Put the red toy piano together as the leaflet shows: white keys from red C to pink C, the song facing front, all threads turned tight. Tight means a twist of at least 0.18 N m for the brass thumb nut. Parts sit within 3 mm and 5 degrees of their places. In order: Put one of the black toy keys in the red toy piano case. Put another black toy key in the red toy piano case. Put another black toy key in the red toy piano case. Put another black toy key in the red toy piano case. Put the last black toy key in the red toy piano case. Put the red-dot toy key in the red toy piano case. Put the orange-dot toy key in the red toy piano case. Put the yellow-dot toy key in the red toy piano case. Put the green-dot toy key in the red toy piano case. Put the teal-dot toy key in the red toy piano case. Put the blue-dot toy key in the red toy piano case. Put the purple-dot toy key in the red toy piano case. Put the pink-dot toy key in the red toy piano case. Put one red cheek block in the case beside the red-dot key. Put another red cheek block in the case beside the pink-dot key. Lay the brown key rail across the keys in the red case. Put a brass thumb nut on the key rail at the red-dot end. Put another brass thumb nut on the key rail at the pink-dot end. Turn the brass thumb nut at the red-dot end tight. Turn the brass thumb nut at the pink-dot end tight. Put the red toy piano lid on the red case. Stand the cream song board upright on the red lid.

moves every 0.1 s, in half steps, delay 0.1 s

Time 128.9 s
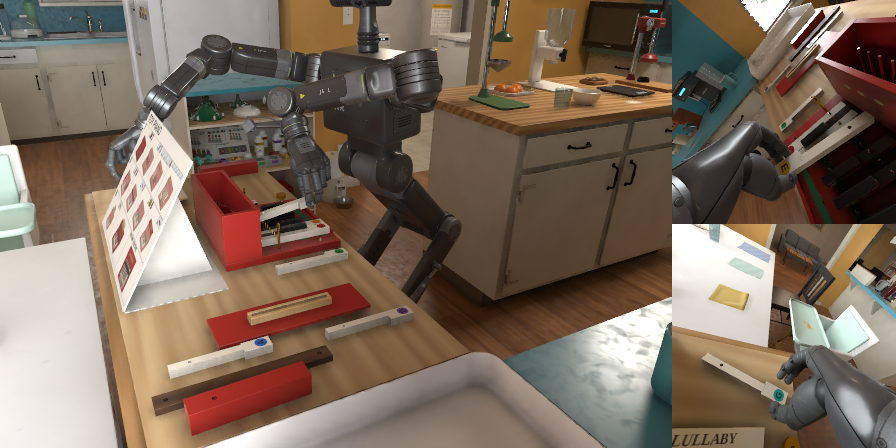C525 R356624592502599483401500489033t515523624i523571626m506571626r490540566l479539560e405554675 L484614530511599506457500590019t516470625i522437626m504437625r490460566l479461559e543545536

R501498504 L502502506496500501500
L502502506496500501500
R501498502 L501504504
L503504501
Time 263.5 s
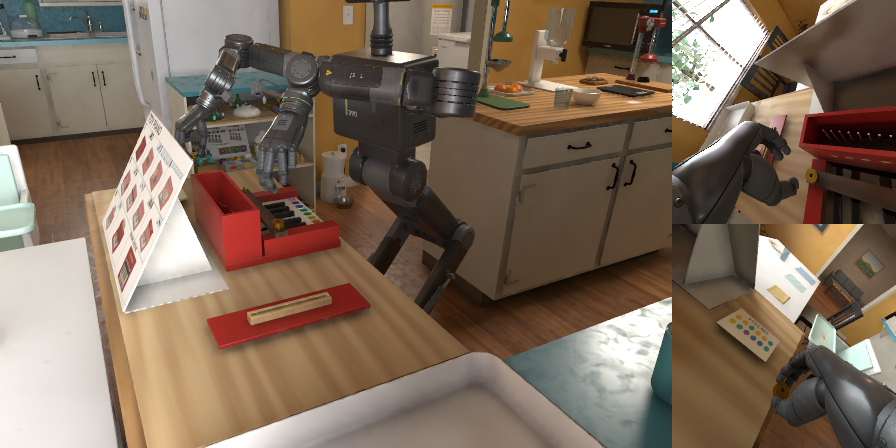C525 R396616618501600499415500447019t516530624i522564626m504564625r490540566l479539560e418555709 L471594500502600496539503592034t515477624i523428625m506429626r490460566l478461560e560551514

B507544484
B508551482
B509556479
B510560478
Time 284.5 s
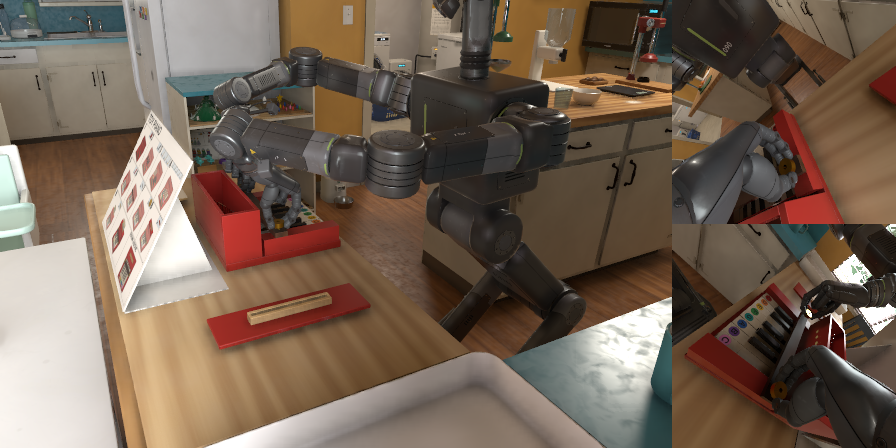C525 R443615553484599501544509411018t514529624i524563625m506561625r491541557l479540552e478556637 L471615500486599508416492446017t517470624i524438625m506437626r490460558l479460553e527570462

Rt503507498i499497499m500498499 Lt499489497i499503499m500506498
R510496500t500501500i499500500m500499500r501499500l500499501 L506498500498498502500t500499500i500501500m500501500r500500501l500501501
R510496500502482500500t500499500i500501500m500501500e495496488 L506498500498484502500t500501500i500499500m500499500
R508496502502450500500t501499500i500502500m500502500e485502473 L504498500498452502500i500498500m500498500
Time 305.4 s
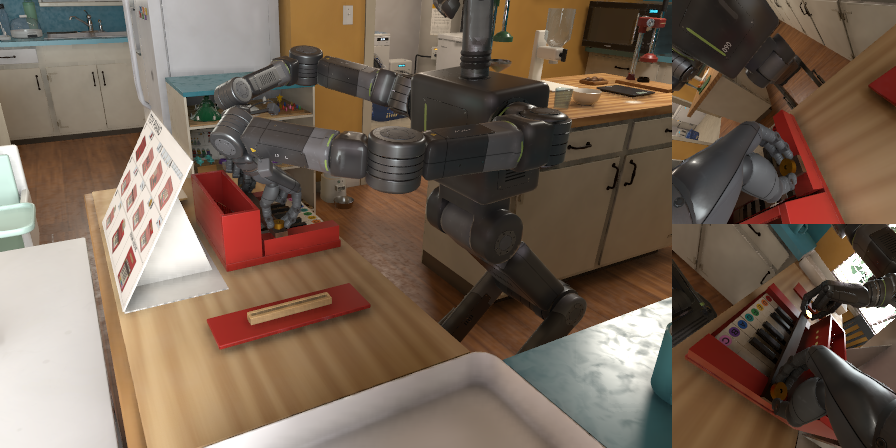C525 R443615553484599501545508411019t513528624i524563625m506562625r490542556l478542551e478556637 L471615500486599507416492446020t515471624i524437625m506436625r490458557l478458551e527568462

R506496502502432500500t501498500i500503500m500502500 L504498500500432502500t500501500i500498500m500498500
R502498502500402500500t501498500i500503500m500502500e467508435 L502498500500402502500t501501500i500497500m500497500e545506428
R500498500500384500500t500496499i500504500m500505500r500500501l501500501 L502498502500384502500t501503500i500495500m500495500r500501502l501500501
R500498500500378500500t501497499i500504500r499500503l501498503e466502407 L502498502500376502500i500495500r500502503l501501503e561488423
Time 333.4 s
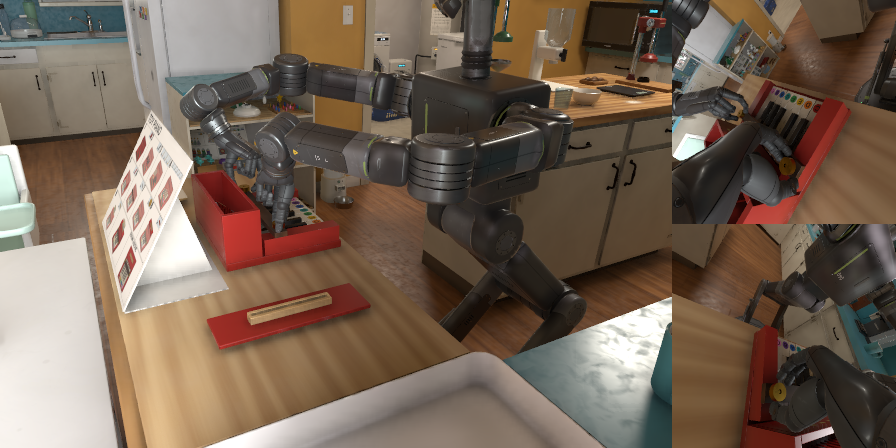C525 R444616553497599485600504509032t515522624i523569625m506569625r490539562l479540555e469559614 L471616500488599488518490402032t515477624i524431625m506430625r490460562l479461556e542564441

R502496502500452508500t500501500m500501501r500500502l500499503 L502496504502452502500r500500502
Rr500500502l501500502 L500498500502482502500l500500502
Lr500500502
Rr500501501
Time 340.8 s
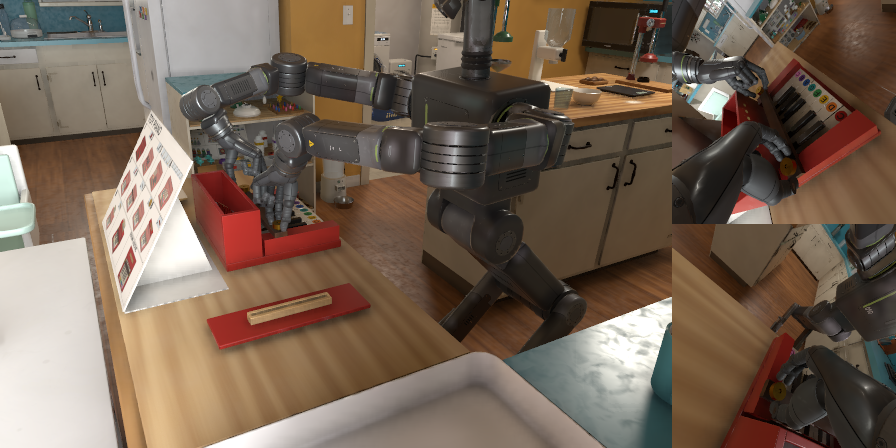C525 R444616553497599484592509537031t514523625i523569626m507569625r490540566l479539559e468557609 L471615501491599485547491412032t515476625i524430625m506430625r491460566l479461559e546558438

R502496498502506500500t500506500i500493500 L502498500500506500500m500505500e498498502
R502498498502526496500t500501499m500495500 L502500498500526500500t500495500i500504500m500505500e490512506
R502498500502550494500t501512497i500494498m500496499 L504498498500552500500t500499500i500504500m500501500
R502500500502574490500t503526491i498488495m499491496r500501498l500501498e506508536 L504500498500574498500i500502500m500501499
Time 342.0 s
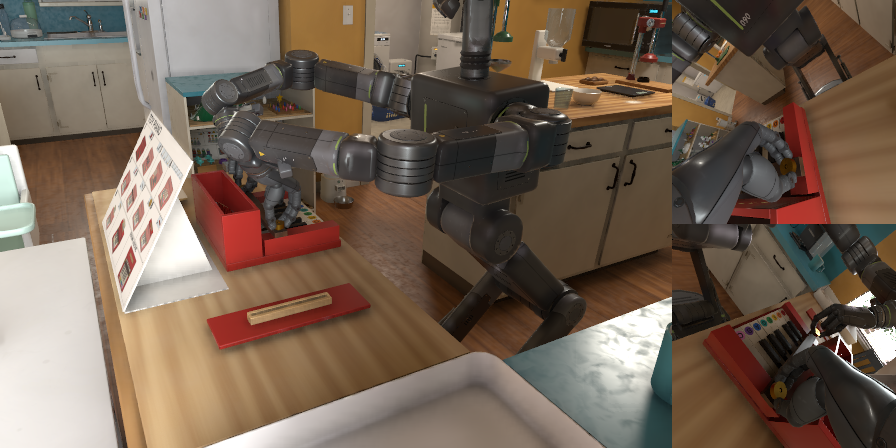C525 R443616553488599493562502421016t511530624i524562625m506561624r490540560l479540554e476558635 L471616500484599505428492431017t516469624i524437624m506437625r490460561l479460555e530567456

R510498498500516500500t508513496i498492497m500498499r500501498 L506496498498518500500t502473490i499510497r500499497l500499498
Rt508511497i498493498m500499500l500501499 Lt501475490i499508497m500511495l500499498
Rt508514497i498492498m500498500r500501499 L506496498498500502500t501477492i499507498m500510496
Rt508521494i498489497m500495498r500502499 Lt501479492m500509496r500499499l500499499
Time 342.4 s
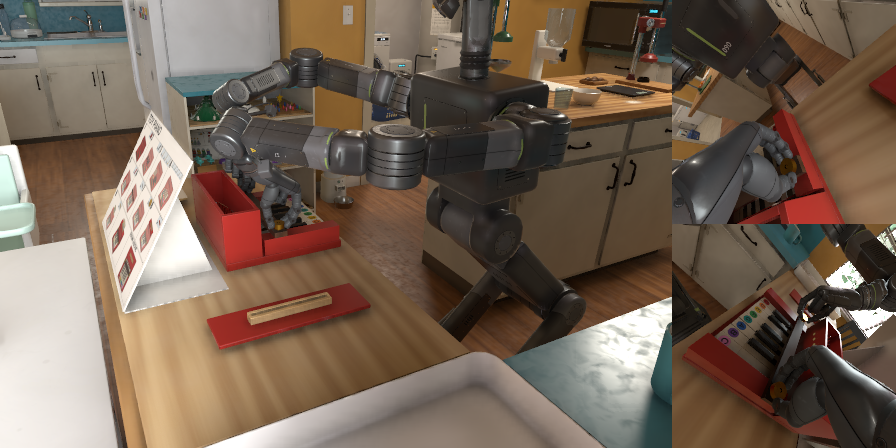C525 R443616553487599495546501411018t513529624i524563625m506561624r490541557l478541552e478557639 L471616500486599508416492446018t516469624i524437624m506437625r490459558l479460552e527567461

Rt507524492i498487496m500494497 Lt501480493i499506498l500499499
Rt504512497i499494498m500497499r499500500 Lt500489497i499503499m500505498
R512498499500498500500t500499500i500501500m500501500r500499500 L506496498498498500500t500499500i500501500m500501500r500501500l500501501
R512498499500480500500t500498500m500502500 L506496498498480500500t500501500i500499500m500499500l500501501
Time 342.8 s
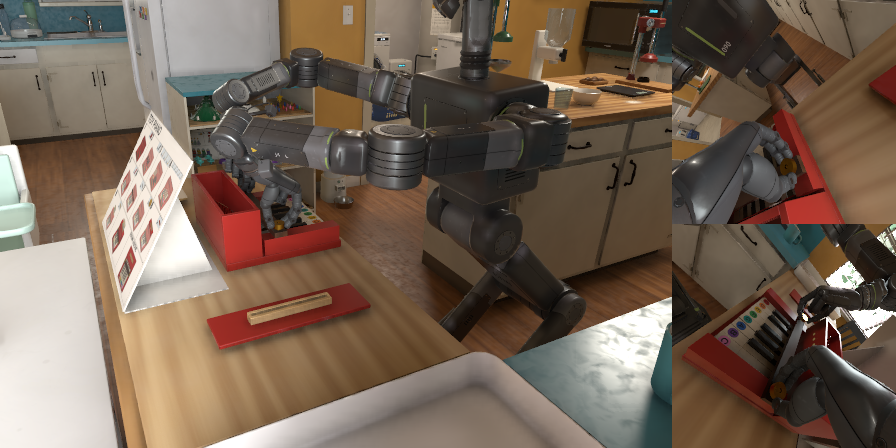C525 R443616553487599495546501411018t513529624i523563626m506561624r490542556l478541551e478557639 L471616500485599508416492446019t515470624i523437625m506437625r490458557l478459551e527567461

R508498500500448500500t501498500i500502500m500502500r500499500 L506496500498448502500t500501500i500498500m500498500
R504498500502416500500t502499500i500503500m500502500 L504498500498416502500t500500499i500497500m500498500e539502436
R500500500502392500500t501499500i500504500m500503500 L502500500500390502500t501501499i500497500m500497500
R500498498500380502500t501497500i500505500m500505501r500500503l501498502e459502396 L502498500500378502500t501504500i500496501m500496500r500500502l501501502e560488419
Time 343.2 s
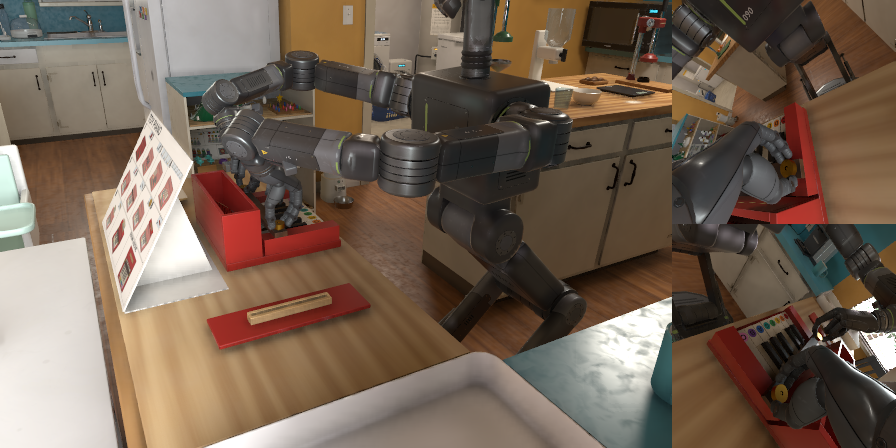C525 R444616553490599490577501436025t514525625i523565626m506564624r490541557l478541551e475558633 L471615500484599500444490418024t515474624i524434625m506434625r490459557l478460552e531567454

R500498498500378504500m500505501r500499503l501497503 L502498502500376502500t500504500r500500506l501501504
R500494500502386508500r500499507l500499505e478490409 L500496504502382502500t500502500m500498500l500501503e552462448
R502494502501400512500t500501500l500500504 L500496506502396504500i500499500r500500503l500500502
R502494502501424512500l500499503 L498494504502422504500r500500502l500500502
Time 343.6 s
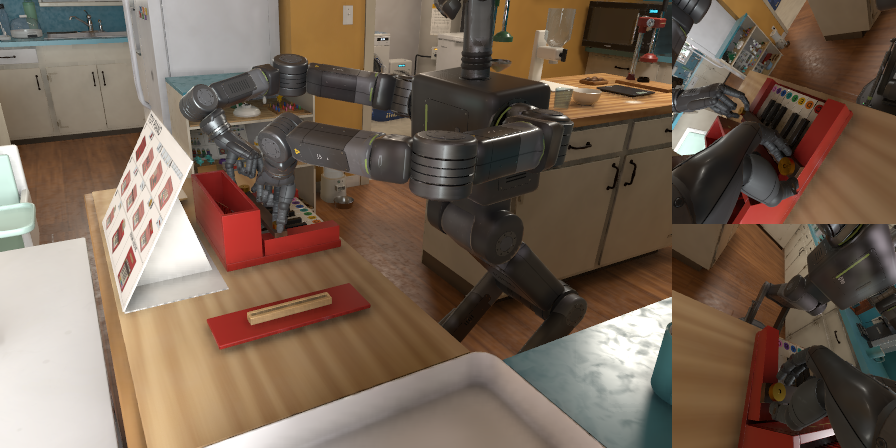C525 R444616553497599485599505512032t515522624i523570626m506569625r490540562l478539556e469559614 L472616500489599487522490403031t515477624i525430626m506431625r490460562l478461556e542563441

R500498502500458506500r500500502l501499502 L496494500502456504500r500500502
Rr500500502l500500502 Li498499500
Lr500500502l500500502
hold
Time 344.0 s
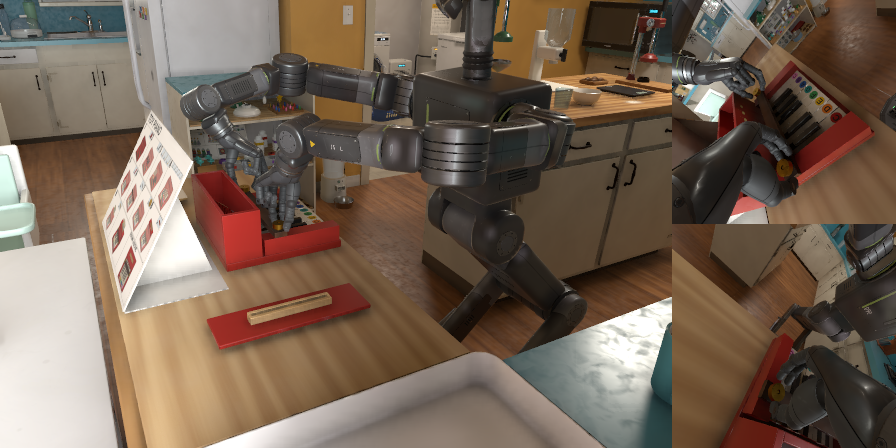C525 R444615553498599484592508537031t515523625i523570626m506569625r490540565l478539559e468558608 L473616501493599485546490412031t515477624i525432625m506430625r490460564l478461557e545558438

Li497498500
Ll501500501
Li496498500
Li496497500
hold
R498500500
Li496497501
hold
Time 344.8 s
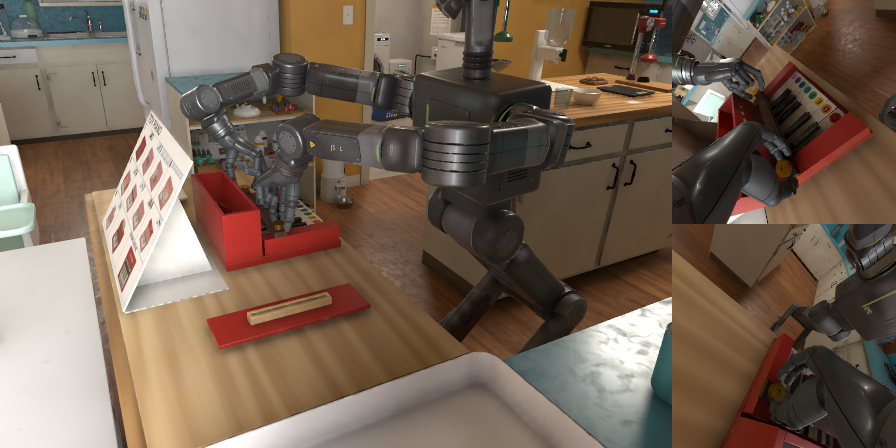C525 R444615553497599484593509537031t515523625i523570626m506569625r490540566l478539559e468558608 L473616501493599486545490411031t515477624i524431625m506430625r490460566l479461559e545558438

Rt500503500i500497500m500498500 Lt500499501i498500501m500503500
R500498498t500506500i500494500m500495500 L486494495t500496500i499504500m500505500
R500498498500504500500 L484494493500498506500t500495500i500506500m500501500
R500500498502524498500t501500500i500495500m500495500 L486494493500520506500t500495500
R500500498502548494500t501510497i500496498m500497498r500500499l501500500e505500522 L490494490500546504500t500496500i498504500
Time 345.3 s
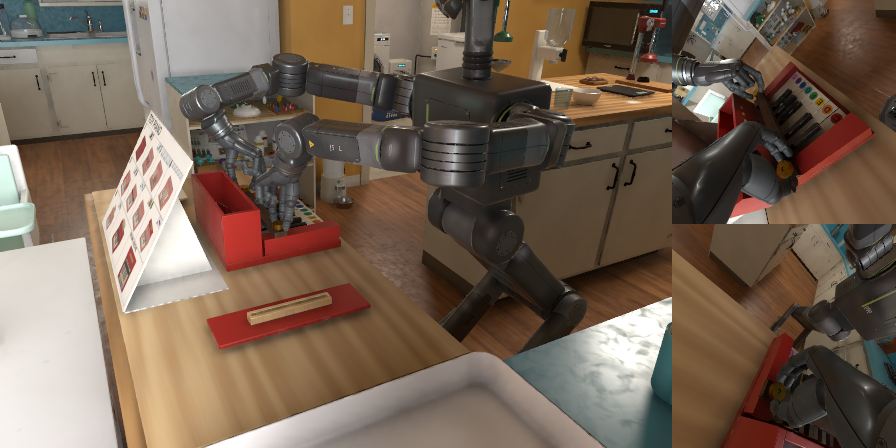C525 R444615553497599484593509536023t515526625i523565626m506565625r490540566l478539559e468558608 L472616502493599486545491411025t515474624i525434626m506433626r490460566l479461559e545558439

R500500500502570490500t503524492i499490496m500492496r500500498l501501498 L494496490500570502500t499500500m500501500
R502498500500586490500t503532487i498486494m500489494r500500497 L504498496498586502500t500490497i498508498m500507498r500500499l500500499e467530530
R506498500498594492500t503526490r500500497l501500497 L506500496498594502500t502474490i497516494m499514494r500500497l500500498
R508496500498596496500t505531487i497483494m499487494r500500497l500500498e524498581 L506498496498596502500t505463482i497524490m499519491l500500497
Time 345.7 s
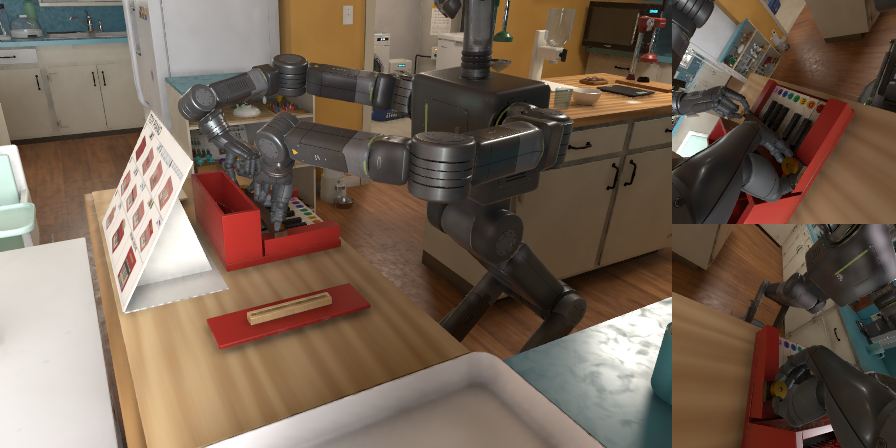C525 R443616553496599487600503493017t514531623i524564625m506562624r490540564l479540558e469559615 L470615500486599491503491400021t515470624i524435626m506434625r490460566l479461559e541564442

R510496498498596500500t506534484i496481493m499485493r500500497l500500498e530496585 L504498494500598500500t504466484i497523491m499515493r500500497
R510496496500596500500t507536483m499484493r500500497l500500498e534494581 L504498494500596500500t505468486i496521492m500514494r500500497l501499498
R508496496498586500500t507534485i497483494m500486494r500500497l500501498e531494567 L502502494498586500500t504482493i495515495m500510496l501499498
R508496494498572500500t507531487i498485495m500488495r500501497l500501498 L502502494498572500500t505483493i496513495r499500497l501499498
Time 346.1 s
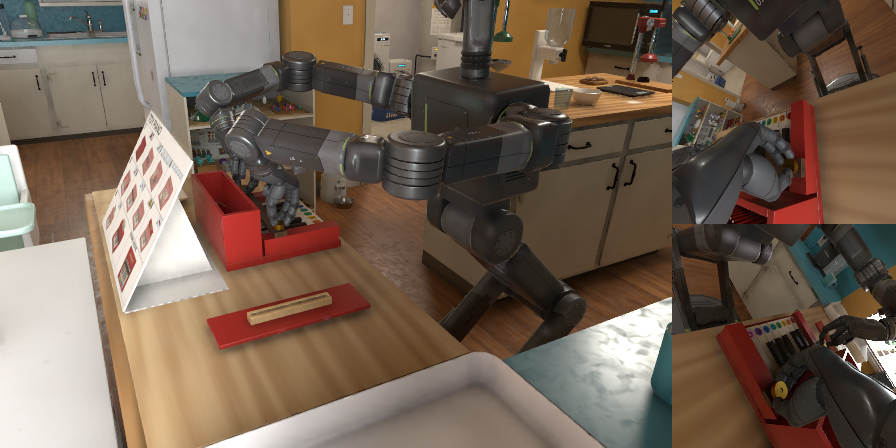C525 R443616553490599491573502432016t513531624i523563625m505561624r490540560l479540555e474558631 L471615500483599502441491420009t512462621i525438625m505437624r491460562l479460556e532567453

R508496494498544500500t507527489i498487495m501490495l500501498 L502502496498546500500t505486495i497512496m500508497l500500498
Rt506523492i498490497m500493497r500501498l500501498 Lt504490497i498510497m500506498r500499497l500500498
Rt506520493i499491497m500494497r500501499 Lt503493498i498508498m500504499l500500498
R508498496500500502500t505518494i499492497m500495497l500501499 L502504496t503496499i499507498m501502499r500499498l500499498
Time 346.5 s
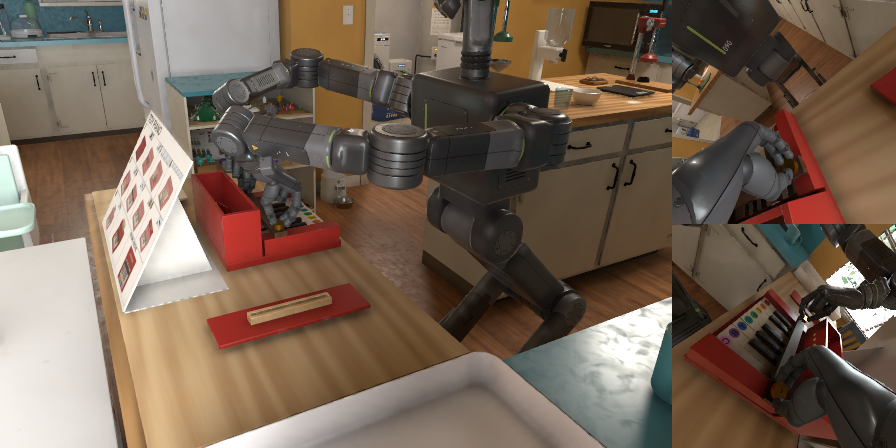C525 R443616553488599494546501411017t513530624i523562625m506562624r490541557l478541552e478558638 L471615500484599507417491445010t513463622i524438626m505438624r490460559l479460553e527567461

Rt505517495i499493498m500496498r499501499 Lt502499499i499506498m501501499
Rt505519494i498492498m500495498r499501499 Lt502499500i499505498r499499499l500499499
Rt506525491i498489497m500492497r499502499 Lt502498500i498506498
Rt503514496i499494498m500496498r500501500 Lt501498500i499503499m500501500
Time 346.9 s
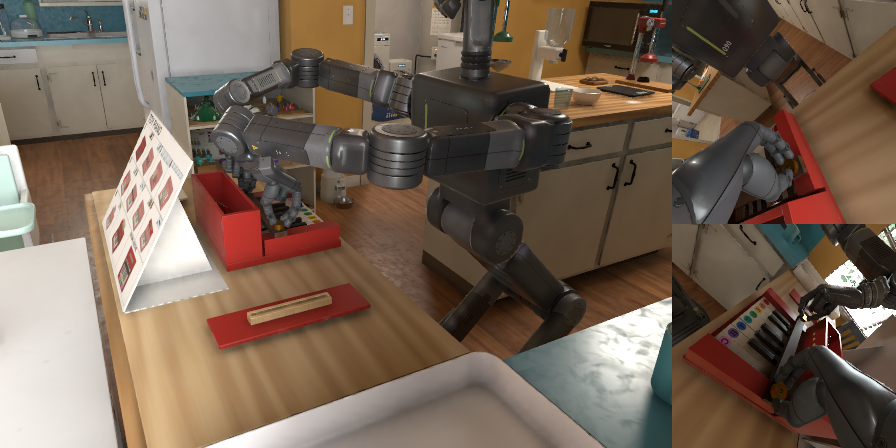C525 R443616553487599494545501411018t513529624i524562625m506562624r490542556l478542551e478558639 L471615500484599507417491446011t513463622i525438626m506437624r490459557l478459552e527567461

R506498498502496500500t500501500i500499500m500500499r500499500 L502506496t500499500i500501500m500501500r500501500
R506498498502480500500t500499500i500501500m500501500 L502506496500484500500t500501500i500499500m500499500
R506498498502450500500t500499500i500502500m500502500r500499500 L502506498500452500500t500502500i500499500m500498500e517502467
R504498500500418500500t501499499i500503499m500502500 L502506498500418500500t501503500i500498500m500498500
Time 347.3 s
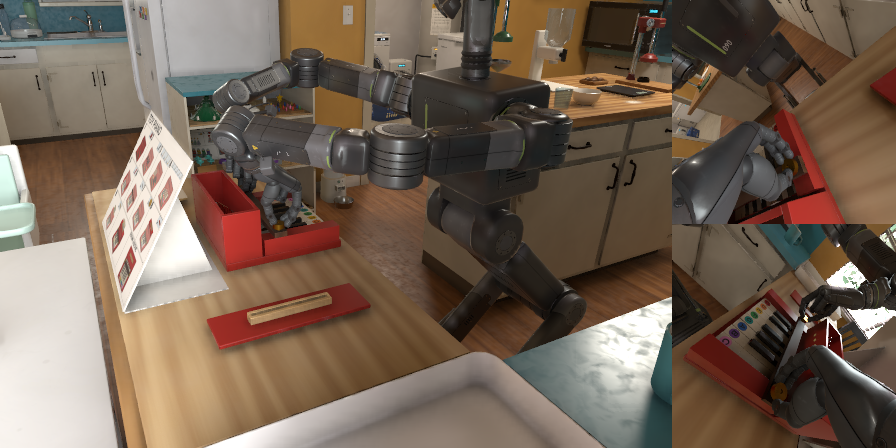C525 R444616553487599494549501413020t513527624i524563625m506562624r490542556l478542551e478558638 L471615500484599507418491443012t512463622i525437626m506436624r490459557l478458551e527567460

R500498500500394500500t501498500i500503500m500503500e460506414 L502506498500392500500t501504501i500497500m500497500e550498422
R500498500500380502500t500498500i500504500m500503500 L502504500500378500500t503511502i500493499m500495500r500500503l501502502
R500496498502378506500e467500397 L502504500500376500500t504515504i499493500m500494501l500501503
R500496500502384508500m500502501r500500502l501498502 L502504500502380502500t506519504i499497500m500497501r500501507l501503504
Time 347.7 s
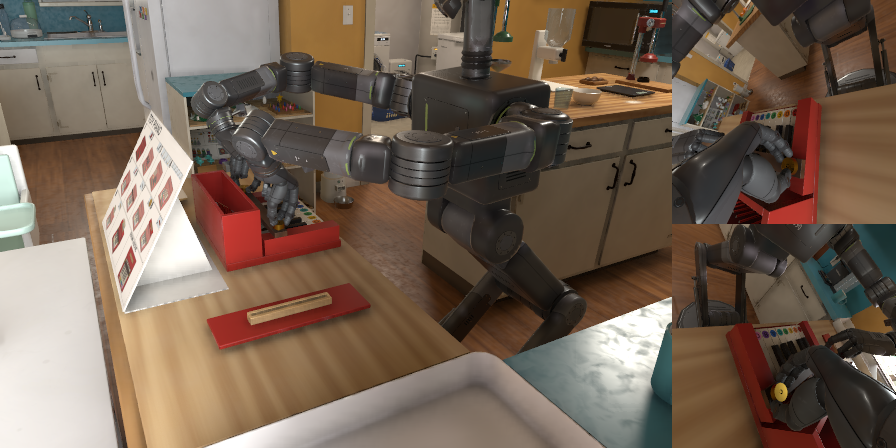C525 R444616553493599488592501461026t514524624i524566625m506566624r490541556l478542551e471559623 L470615500484599495470490405016t511463620i525433625m506432624r490459557l478459552e536566447

R502494500500396510500t501500500i500502500m500502501r500499506l500499503e487488429 L502500504504394502500t504511503m500500501l500501505e542456462
R502494502500418510500m500503501r500499505l501498506 L502498506504418502500t501501500r500500504
R500496502500454508500 L500498504502454502500t499497500r500500502l500499503
Rr500500502l500500503 Lr500500502l501500502
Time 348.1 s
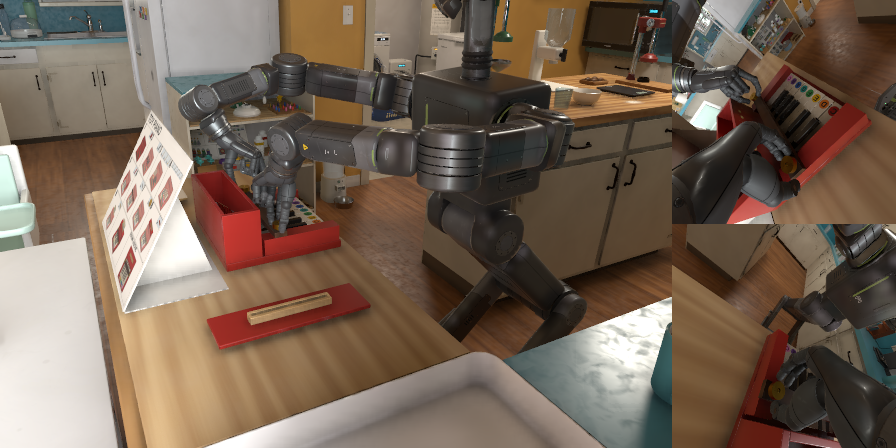C525 R444615553497599484595508531030t514524624i524569625m506568625r490540561l478540555e468558609 L471615500491599486541491409035t516480625i524430625m506430625r490460564l478461558e545558439

Rr500500502l500500502 Lt499498500
Rr500500502
Rr500500502
Rr500500502l500500501
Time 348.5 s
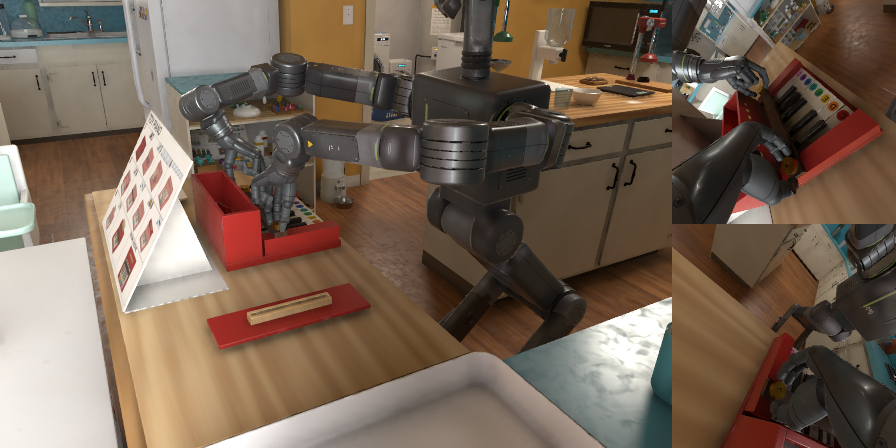C525 R444616553497599484592509537031t514524624i524569625m506569625r490540564l478540559e468557608 L470615500491599486547492412032t515476625i524430625m506430625r490460566l479461559e545557438

R504496500r500500502
R506496500
Rl501499501
Ll500500501
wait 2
R502498500t501504500i500497500m500496500 L504500500t500495500i500505500m500505500
R502498500500506500500 L504500500500506500500
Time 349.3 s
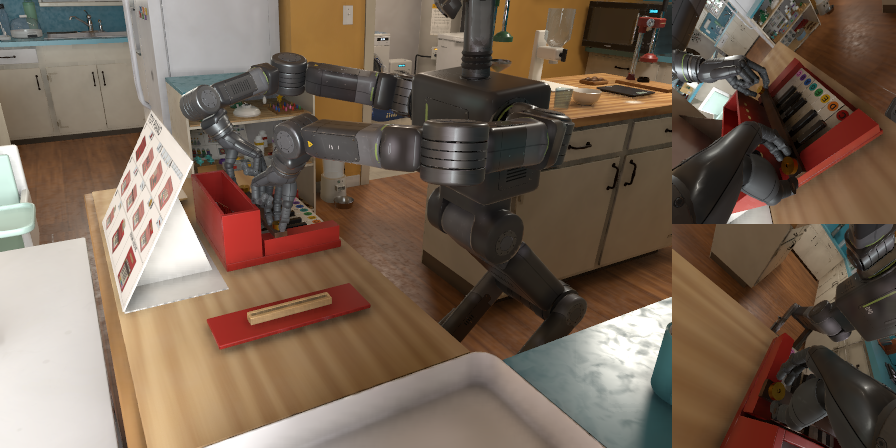C525 R444615553497599484592509537031t514524624i524569625m506569625r490540566l479539560e468557609 L470615500491599486547492412032t515476625i524430625m506430625r490460566l479461560e545557438

R502500500500526496500t500504500i500497500m500496500 L504500500498528500500t500495500i500505500m500505500l500500499
R502500500502550492500t500499500i500497500m500496500e503504518 L504498498498552500500t500499500i500501500m500501500
R502500500502574490500i500497500 L504498498500574498500t501490497i499506498m500505498r500500499
R502498500502588490500t501499500i500497500 L506500496500588498500t503474490i498513495m499512494r500500497l501500498
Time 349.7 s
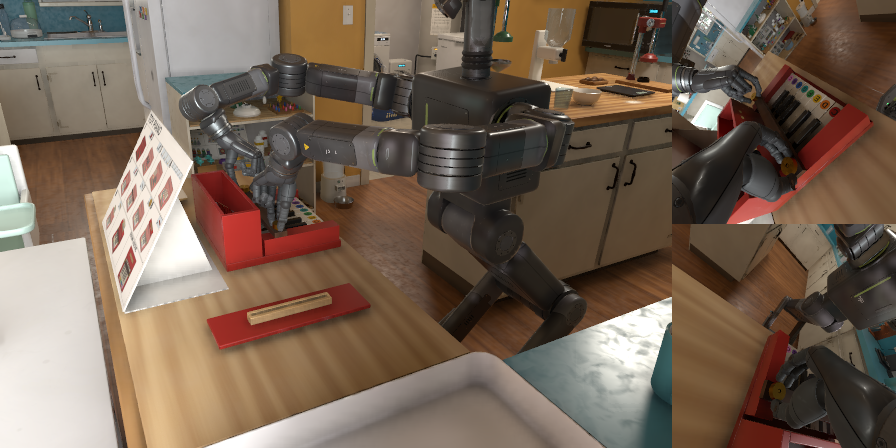C525 R444616553497599485598506521024t514526624i524566625m506565625r490540566l479539560e468558610 L471615500489598487531491405022t515471625i524434626m506435626r490460566l479461560e544560439

R504498500500594492500t501505499i500499500l500500499e517506571 L506500498500596500500t505462481i497521492m499519490l501500497e454528546
R506496498498594498500t502522494i499492498m500492497r500500498l500500498 L506498496500598500500t505462480i497521492m499519491r500500497
R508496498498596500500t504537485i498484494m499484492r500500497l500500497 L504496496500598500500t505461480i497522492m500519491r500500497l501500497
R510496498498594500500t506542479i497481492m499481490r500500497l501500497e534494581 L504496496500596500500t504462480r500500497e451500572
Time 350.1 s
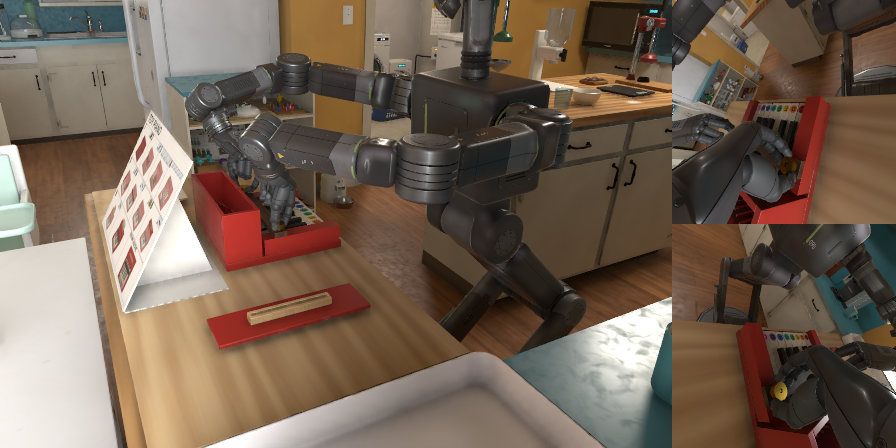C525 R443616553493599489591501459019t514528624i524563625m506562625r490540566l479539559e471559623 L470616500484599496469491405017t516467623i523435625m505437624r490460563l479461557e536567447

R510494496498586500500t507540480m500483491r500500497e533490567 L506496496498586502500t504464482i498521492m501518492r500500497l500500498
R508494496498570502500t508539481m501482491r500500497l501501497e528490549 L506496496498570502500t503468485i498518494m500515493r500499497l500500498
R508494496500542502500t507536484i497484494m500484493r500500497 L506496496498542500500t502472488i498515495m500513494l500499498
R508494496500516500500t507531488i498487496m498486494r500500497l500500498 L506496496498518500500t502477491i498512497m499510496r500499498l500499498
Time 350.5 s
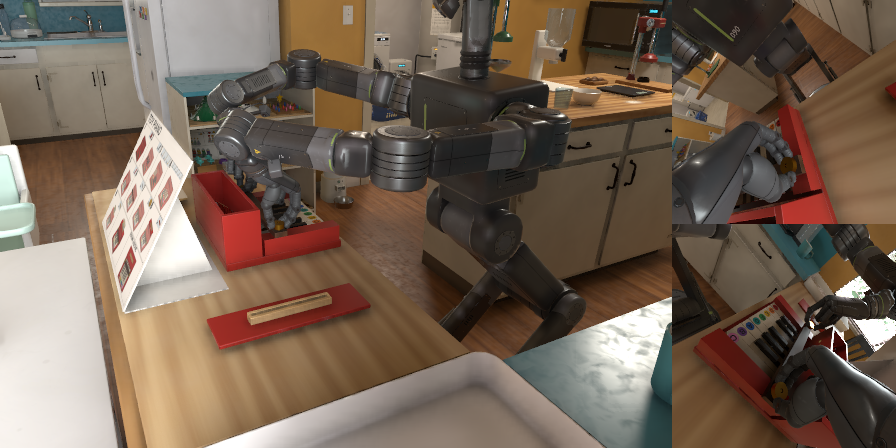C525 R443616553488599494552501415016t512530624i524561624m507561624r490540562l479539556e477558637 L470616500484599506421491439017t515468624i524436625m506437625r490460559l479461554e528566459

Rt507525491i498491497m499489495r500501497l500500498 Lt502481493i498509497m500509497
Rt506519494i499494498m501493497l500500498 Lt502483494i498508497m500507497r500499498l500499499
R508496498500498502500t506514496i499496499m500495498r500501498l500501498 Lt502485496i499507498l500499499
Rt505512497i499497499m500496498 Lt502484495i499507498r499499499
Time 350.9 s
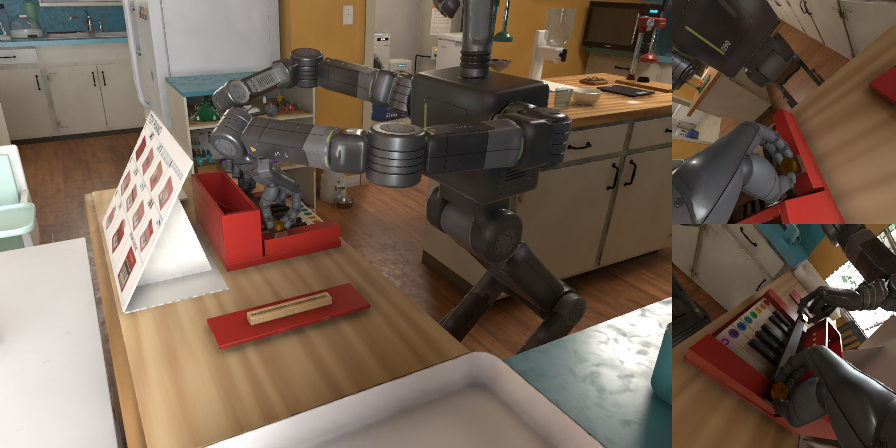C525 R444616553488599494545501411017t513529624i524561625m506561625r490541558l479540553e478557639 L470616500485599507416491446018t514469624i524436625m506437625r490459557l479460552e527566462

R508496498t505511497r500501499l500501499 Lt503478492i498510497m499510496r499498499l500499499
Rt502506499i499498499m500498499 Lt502488497i499505499m500505499r500499500
R508496498t499500500i500499500m500499500r500500501l500499501 L506496496500498500500t500501500i500499500m501500500r501501500l500500501
R508496498502478502500i500501500m500501500l500499501 L506496496500480500500m501499500l500501501
R506496500502446502500t500500499i501502500m500502500 L506498498498448502500t500501500i500498500m500498500
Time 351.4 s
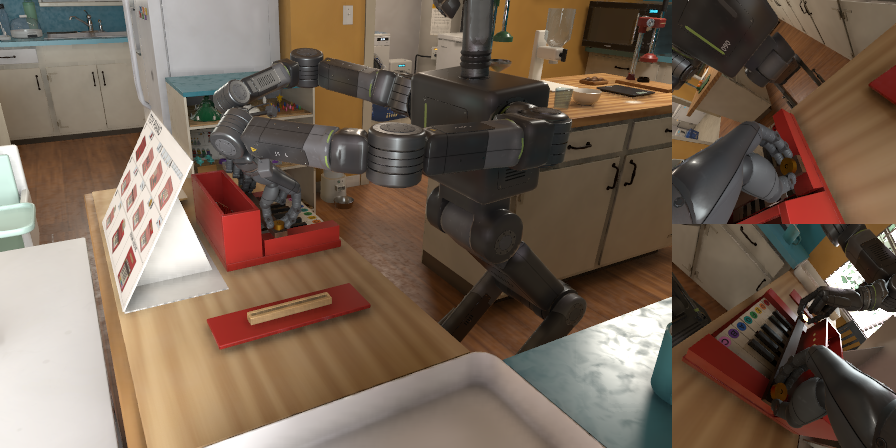C525 R444616553487599494546501411020t513527624i524562625m506561625r490541557l478540552e478557639 L471615500485599507416492446020t514471624i524436625m506436625r490458556l478458551e527566462

R502498500502414500500t501499500i500503500m500502500 L504500498498414502500t501501500i500497500m500498500
R500498500500392500500t501499500i500503500m500503500e458506410 L502500500500390502500t501502500i500497500m500497500e552498420
R500498500500380502500t501497500i500505500m500506500r500500502l501500502 L500498502502378502500t501503500m500497500
R500496500502378506500l501499504e467496395 L500496502502376502500m500497499e561474429
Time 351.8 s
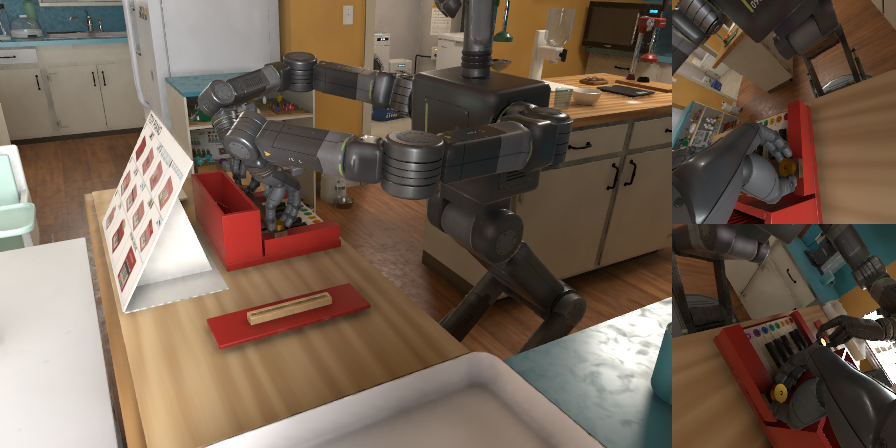C525 R444616553491599489583501445025t514524624i524565625m506564625r491541558l478540552e473559628 L471616500484599498453490412025t514473624i524433625m507433625r491459556l478459552e534567450

R500496500502386508500t501499500i500503501r500499506l500499503 L502494504502382502500m500499499
R502494502500398510500t501501500i500502501e485488427 L502494504502394502500
R502496502500422510500m500501500r499500504l500500502 L498496504502420504500m500501500
R498496500500458506500r499500502 L492496500502458504500
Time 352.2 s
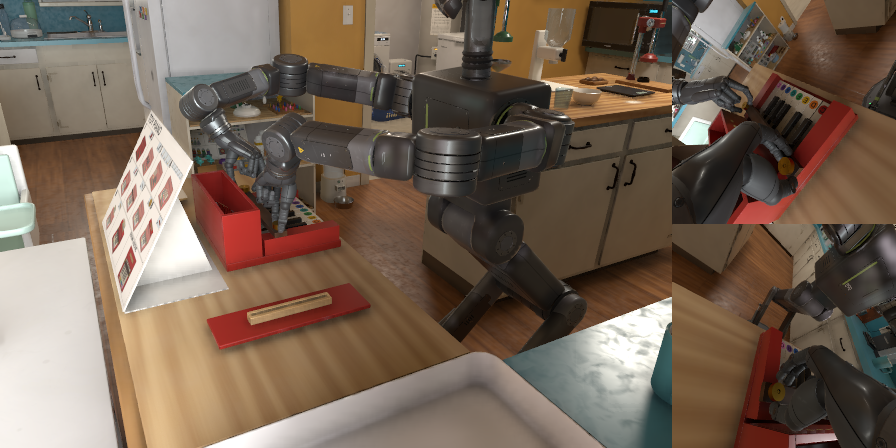C525 R444616553497599484598506520032t515522624i524569625m506569625r491540563l478539556e468558611 L472616500491599486530490405030t515475624i525431625m507430625r491459556l478459552e544560439

R498500500t500501500r500500502 L490494496502484504500
Rl501500502
L490494494i497498500
hold
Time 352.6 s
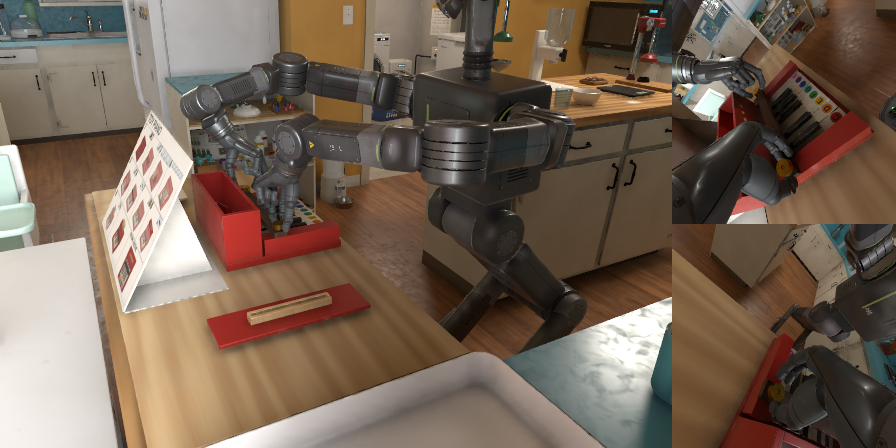C525 R444615553498599484592508538031t515524624i524570626m506570625r490540566l479539558e468557608 L472616501493599486546490412028t515475624i526434625m507431625r491459556l478459552e545558439

Rl500500501 Li497497500m499501500
R498500498 Li496497500
hold
R498500500
Li496497501m501502500
Li496496501
hold
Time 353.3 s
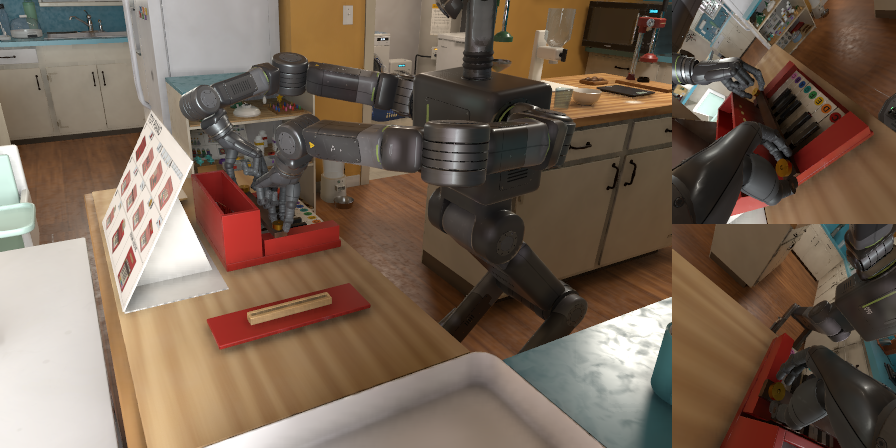C525 R444615553497599484592508537031t515524624i524570626m506570625r490540566l479539560e468557608 L473616501493599486545490411028t515475624i524433625m506431625r491459556l478459552e545558438

Rt500502500i500497500m500499500 Lt500498500i497498501m500501500r499501509l501502508
R498500498t500505500i500494500m500496500 L484492493500496506500t500495500i499502501m499500500r499501510
R498500498500504500500i500494500 L484492493500498506500i499503501m500499500
R498500498502524498500t500504500i500495500m500496500 L484494491500518506500t500495500i499504500m500499500
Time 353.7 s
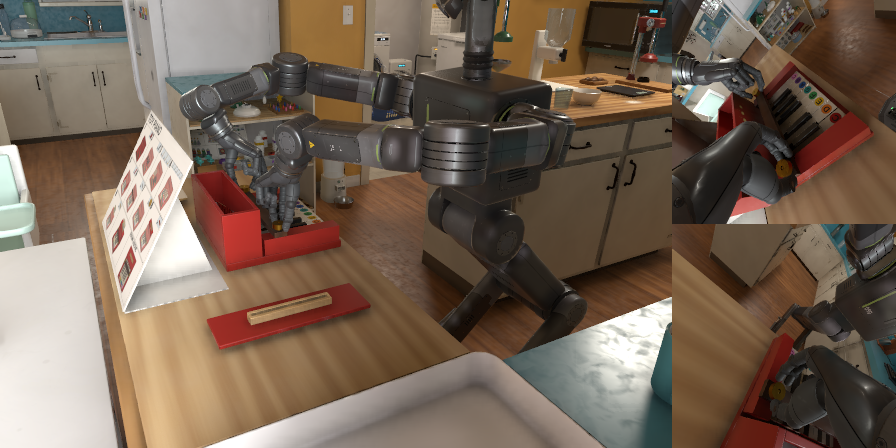C525 R444615553497599484593509537025t515526624i524565626m506567625r490540566l479539560e468557608 L472616501493599486545490411025t515472624i525435626m506431625r490460565l479461559e545558439

R500500498502548494500t500499500i500499500m500496501 L488494491500544506500t501496499i498503499m500503499e492522504
R500502500502570490500t501514496i498492497m500495498r500500499l500501499 L490496490500570506500t502483495i497510497m500511497r500499498l500499498e481530515
R500502500500586490500t504530488i497484494m500488494r500500497l500500498 L494496492498584504500t503469487i495519494m499517494r500500497l501500497
R502500500500594492500t506539482i497480492m499485492l501500497e517504571 L496496494498592502500t503460478i494526489m499520491r500500497l501500497
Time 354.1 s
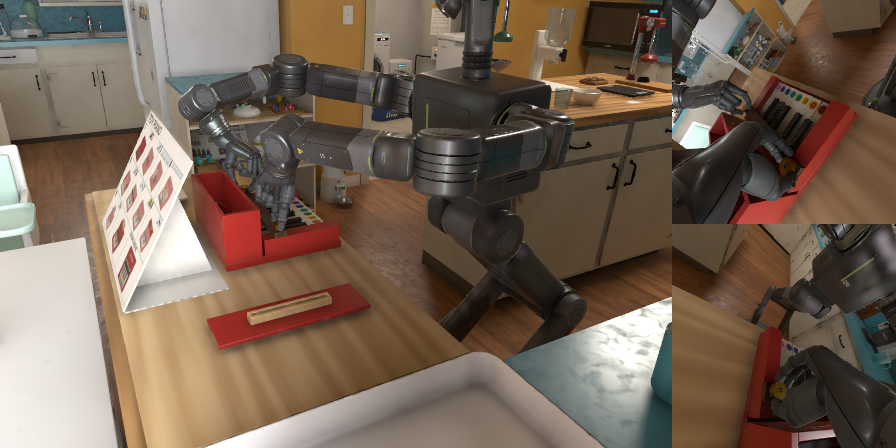C525 R443616553496599487600504501019t514529624i524563625m506562624r490540566l479539559e468559612 L471616500487599490511491401019t518468624i526434626m506434624r490460565l478461559e543562440

R506498500498596496500t507536483m499487494r500500497l501500497 L498496496500596502500t501464481i495523491r500500497l501499497
R506496500498596500500i496479492r500500497e532494589 L498496496500598502500t499467483m500519492r500500497l501499497
R508498498498594500500t508532486i495481493m500490496r500500497l500500498 L498494496500596502500t496469485i498521492m501518493r500500497
R508498498500586500500t508528489i496484494m500492496r500500497l500500498 L498494498500586502500t495473487i498519493m501516493r500499497l500500498
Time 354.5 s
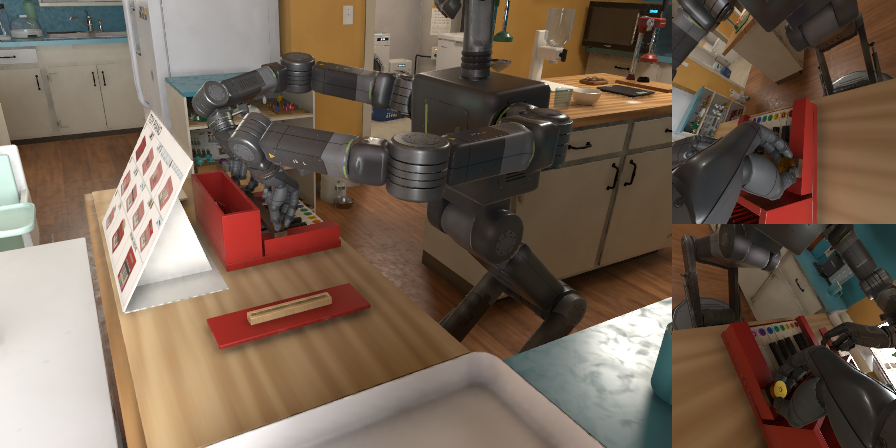C525 R443616553491599490579502439015t512531623i525563625m505560623r490540562l479539556e472559627 L471616500484599500448491415014t522464623i524436626m505435624r490460561l479460555e534567450

R508498496500574500500t507524492i497486496m501494498r500500497l500501498e529490555 L498496498500574502500t493477490i498516495m500513495l500500498e463492564
R508498496498546502500t507519494i498488497m501497499l500501498 L500496498498546502500t492481493i498513496m500511496r500499497l500500498
R508498498498518502500t507516495i498490497m501498499r500501498l500501498 L502494498498520502500t491486495i498510497m500509497l500499498
R508498498t507513497i499492498m500500499l500501498 L502496500t492489496i498507498m501507497r500499498
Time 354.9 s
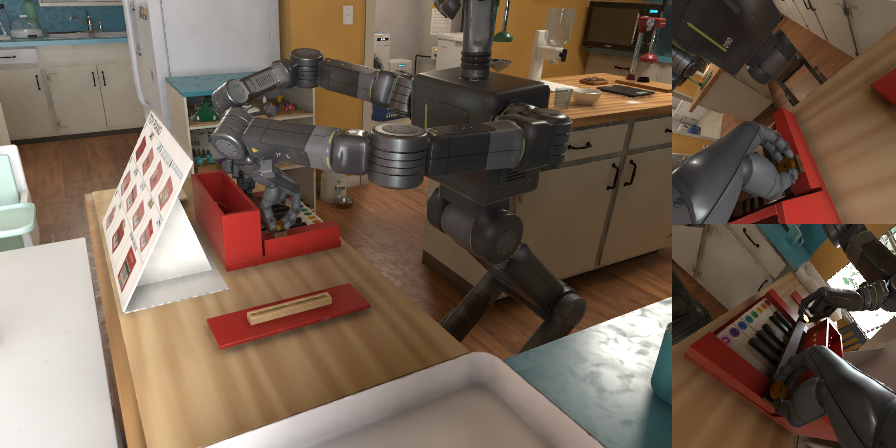C525 R443616553487599494546501411017t513529624i523562626m506561624r491540559l479540553e478558638 L470616500485599507418491444016t518466624i525437625m506434625r490459558l479460552e527566461

Rt507511498i499493498m500501500r499501498 Lt493491497i498504499m500506498
Rt506513497r499501499l500501499 Lt495492497i499503499m500506498r499499499l500499499
Rt503508498i499496499 Lt498495499i500502500m500504499r500499500
Rt500502500i499500500m500499500r501500501l500500501 L500496504t501499500i500501500m500501500r500501500l500500501
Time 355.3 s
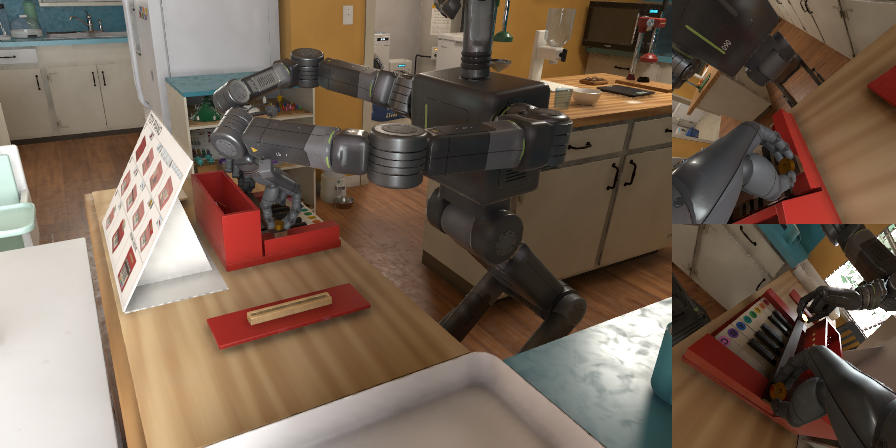C525 R443616553487599494545501411019t514528624i524562626m506562624r490541557l478541551e478558639 L471616499485599507417491445018t515468624i525437626m506433625r490458556l478458551e527566461

R506500500502482500500t499500500i500501500m500500499 L500496504500484500500t501500500i500499500m500499500l500501501
R506500500502450500500t500499500i500502500m500501500 L502496504500452502500t500501500m500498500
R502500500502418500500t501499499i500503500m500502500 L502498504500420502500i500498500m500498500e539502436
R500498500500392500500t501498499i500503500m500503500e460506412 L502498502502394502500t499502499i500498499m500497500
